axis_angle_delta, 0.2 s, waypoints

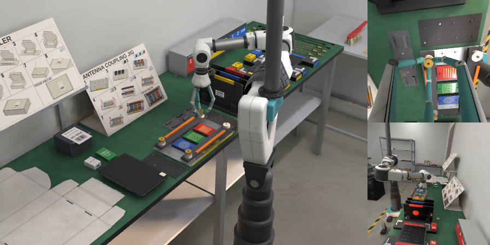R 401 -416 53, 0 0 -100, -63 77 0, 21, tips 0 -18 198, 14 8 199, -14 8 199. Base. Camera -358 1534 1368, 33 -77 -55, -92 -40 0

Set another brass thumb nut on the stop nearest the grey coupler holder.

position: 0.1 -0.1 0.1; rotation: -0.01 0.00 -1.00 36.5; gripper: 0.6; thumb: 0.0 0.8 -0.3; index: -1.1 -0.7 -0.4; middle: 1.1 -0.9 -0.4
base: 0.0 0.0 0.0
